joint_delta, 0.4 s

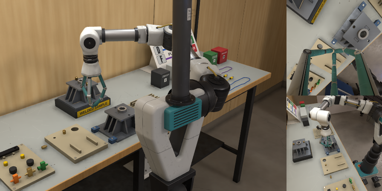R joints 109 27 -98 87 -77 91 46, 541 -35 133, -2 -1 -100, -97 -23 2, 5, tips 0 -12 196, 6 3 195, -7 3 195. Torso joints 304. Base. Camera -668 705 868, 69 -58 -44, -64 -77 2

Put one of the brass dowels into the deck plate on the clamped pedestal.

R483339478340507464692525t500490504i513508505m488508505 B500500500
